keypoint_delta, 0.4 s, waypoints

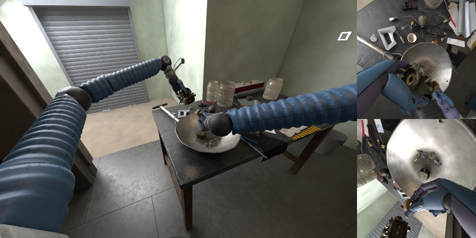R 107 330 569, -23 -10 97, 7 99 12, 28, tips 15 21 144, 23 63 142, 6 63 142, -10 36 58. L 36 260 662, 49 38 -78, -10 -87 -49, 76, tips 11 -11 142, 22 -102 142, 9 -101 141, -11 -96 138. Camera 537, -3 54 84, 100 6 0

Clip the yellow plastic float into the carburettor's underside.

R504502504479490486479457491t502517500i500493498m499494497r500500500 L500498500501514507498488493t505465495i499536499m498518499r500505500
